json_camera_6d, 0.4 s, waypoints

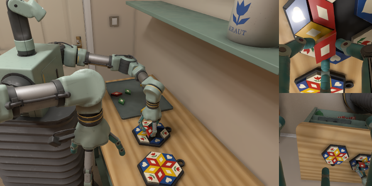R -124 191 580, -4 86 51, 2 -51 86, 142, tips 0 -82 147, 71 41 147, -71 41 147. L 54 188 1044, -4 86 51, 70 -34 63, 42, tips 0 28 146, 26 -14 146, -25 -14 146. Base. Camera 749, 4 -86 -51
{"right": {"position": [-0.124, 0.191, 0.580], "rotation": [-0.999, -0.044, -0.003, 0.020, -0.512, 0.859], "gripper": 0.142, "thumb": [0.000, -0.082, 0.147], "index": [0.071, 0.041, 0.147], "middle": [-0.071, 0.041, 0.147]}, "left": {"position": [0.054, 0.188, 1.044], "rotation": [-0.711, -0.388, 0.586, 0.702, -0.340, 0.626], "gripper": 0.042, "thumb": [0.000, 0.028, 0.146], "index": [0.026, -0.014, 0.146], "middle": [-0.025, -0.014, 0.146]}, "base": [0.000, 0.000, 0.000]}

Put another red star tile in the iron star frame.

{"right": {"position": [-0.124, 0.191, 0.581], "rotation": [-0.999, -0.044, -0.003, 0.020, -0.511, 0.859], "gripper": 0.142, "thumb": [0.000, -0.082, 0.147], "index": [0.071, 0.041, 0.147], "middle": [-0.071, 0.041, 0.147]}, "left": {"position": [0.059, 0.198, 1.039], "rotation": [-0.757, -0.357, 0.547, 0.652, -0.369, 0.662], "gripper": 0.027, "thumb": [0.000, 0.024, 0.145], "index": [0.018, -0.010, 0.144], "middle": [-0.019, -0.013, 0.144]}, "base": [0.000, 0.000, 0.000]}
